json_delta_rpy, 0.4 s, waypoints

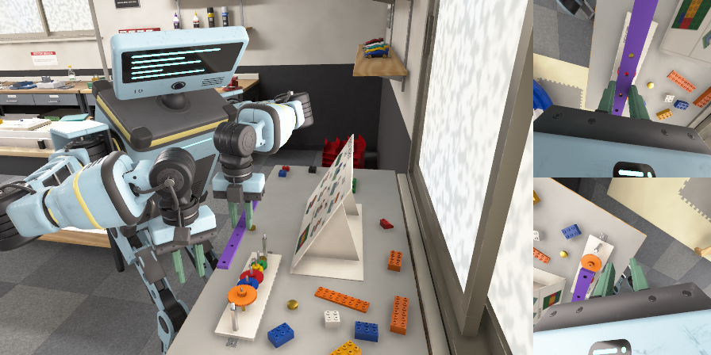R 541 -275 197, 0 0 -100, -33 -94 0, 27. L 479 -82 192, -1 0 -100, 84 54 -1, 23. Base. Camera 1050 -571 638, -64 65 -41, 73 68 -5

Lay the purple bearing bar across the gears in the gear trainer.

{"right": {"position": {"x": -0.1, "y": 0.0, "z": -0.1}}, "left": {"position": {"x": -0.1, "y": -4.2, "z": -72.2}, "rotation": {"roll": -0.1, "pitch": -0.3, "yaw": -2.8}, "grip": 0.11}, "base": {"forward": -0.1, "left": -0.1, "turn_left": 0.0}}
